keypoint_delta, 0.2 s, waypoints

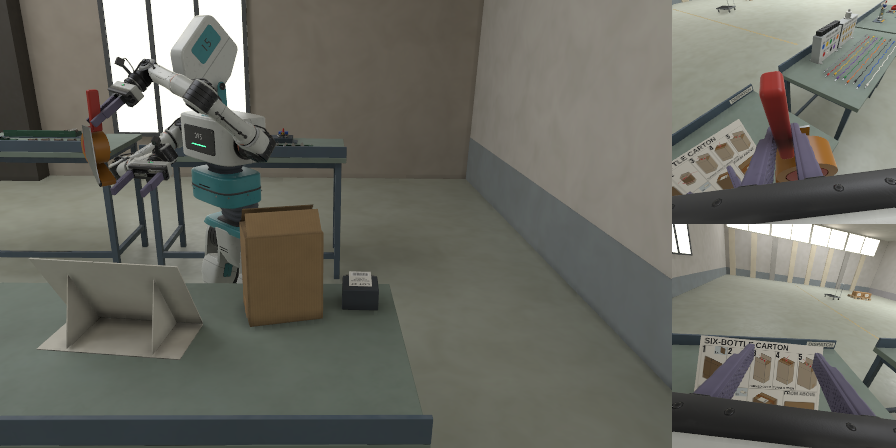R -633 463 1557, -18 24 -95, -98 0 19, 88. L -772 270 1688, -58 58 -58, -73 -5 68, 22. Base. Camera 1592, 0 34 94, 100 -1 0

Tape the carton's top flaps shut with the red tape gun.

R501500500 L501499500516501485484499514 B505500544
